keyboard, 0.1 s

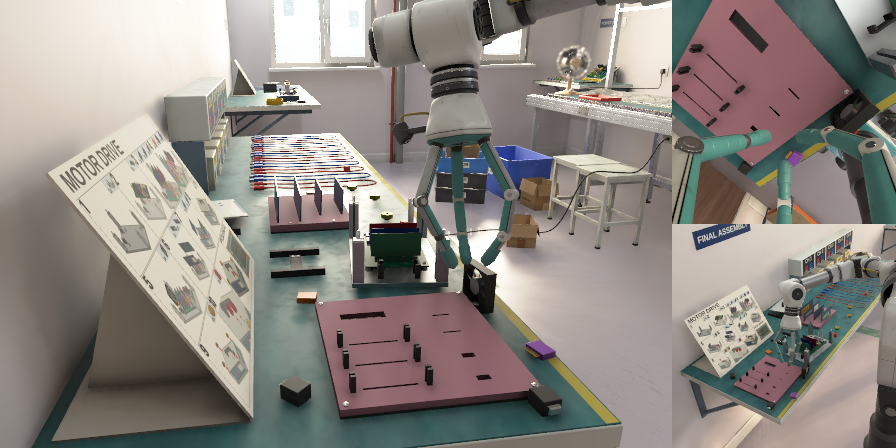R 165 256 626, 7 95 -29, 92 5 40, 32, tips 0 -23 200, 19 11 200, -20 12 199. Base. Camera 361, 0 32 95, 100 1 0

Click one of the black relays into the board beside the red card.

> d6 f3 s22 k2 q10 j3
